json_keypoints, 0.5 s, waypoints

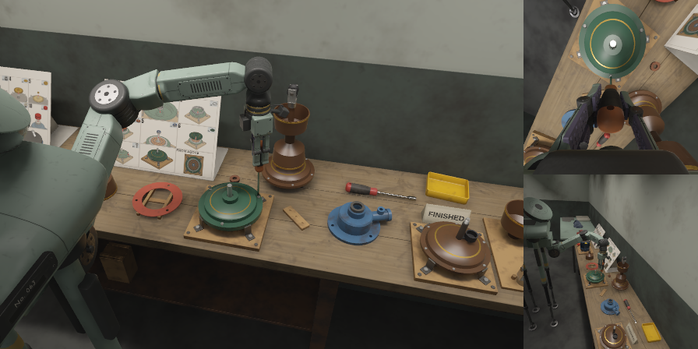R 664 -323 229, 0 0 -100, 83 56 0, 30. Base. Camera -224 -529 934, 74 16 -65, 22 -98 1
{"arm": {"points": [663.8, -323.1, 348.7, 642.7, -336.6, 228.7, 684.6, -308.6, 228.8]}, "base": [0.0, 0.0, 0.000]}

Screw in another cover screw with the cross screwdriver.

{"arm": {"points": [662.6, -325.1, 348.7, 667.0, -345.1, 228.7, 657.4, -304.8, 228.8]}, "base": [0.1, 0.2, 0.000]}
